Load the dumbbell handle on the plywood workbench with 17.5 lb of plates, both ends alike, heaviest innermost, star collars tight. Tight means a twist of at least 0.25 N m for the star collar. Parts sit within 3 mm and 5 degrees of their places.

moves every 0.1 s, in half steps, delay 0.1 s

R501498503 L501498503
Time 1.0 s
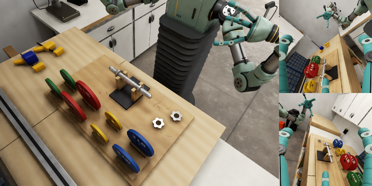C554 R470590489558507418418505443142t500418647i571541647m429541647e459650551 L587592406415507552552525582142t500582647i571459647m429459647e635657386

B503501503
B511502511
R503498499 B523505523
B534508534
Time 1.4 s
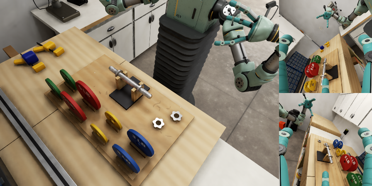C554 R469590486559507420419505441142t500418647i571541647m429541647e457650549 L588592405414507550550525583142t500582647i571459647m429459647e635657386

B543510543
B549511549
B552512552
R505496504 B551513551
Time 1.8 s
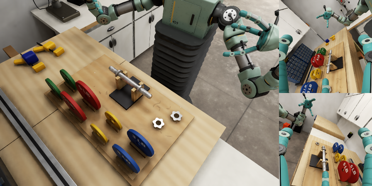C554 R464590454568507427427505432142t500418647i571541647m429541647e446650520 L591592388408507539540524588142t500582647i571459647m429459647e641657377

B547512547
B540510540
B530507531
B519504520
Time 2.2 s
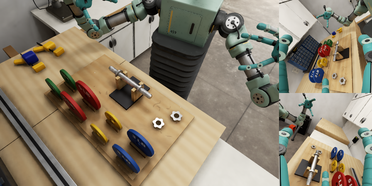C554 R464590420578507437437505423142t500418647i571541647m429541647e436650478 L599593371404507527528524593142t500582647i571459647m429459647e651657367

hold
hold
hold
hold
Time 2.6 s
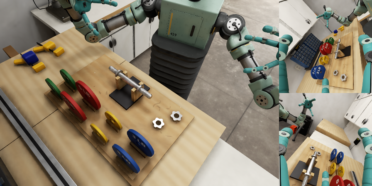C554 R464590419578507438438505422142t500418647i571541647m429541647e435650474 L600592372404507525526525593142t500582647i571459647m429459647e651657366

hold
hold
hold
hold
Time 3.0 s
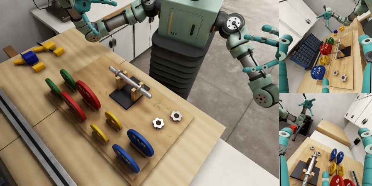C554 R464590417578507438438505422142t500418647i571541647m429541647e435650474 L600592371404507525526524593142t500582647i571459647m429459647e651657366

L503496508
hold
hold
hold
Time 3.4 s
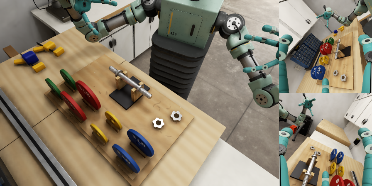C554 R464590418578507438438505422142t500418647i571541647m429541647e435650474 L600592371404507525526525593142t500582647i571459647m429459647e651657366

hold
Lt500505497i505497497m495497497
Lt500515491i513492492m487492492
Lt500522485i520488486m480488486
